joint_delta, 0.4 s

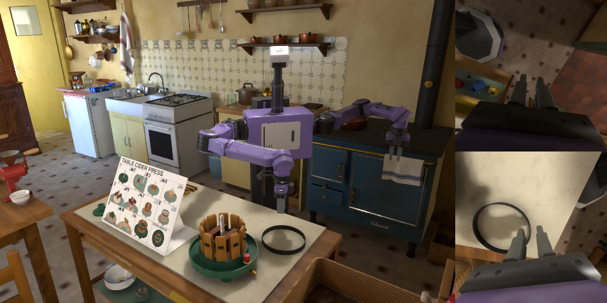R joints 99 31 79 92 -51 -101 21, 520 -97 102, -1 0 -100, -94 33 1, 24. L joints 76 122 113 122 -38 -118 11, 280 521 180, 0 0 -100, 51 86 0, 22. Torso joints 665. Base. Camera 1656 -404 794, -93 8 -35, 10 99 -4

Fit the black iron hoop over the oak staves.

R474477502469471515438500 L500499500499500500500500
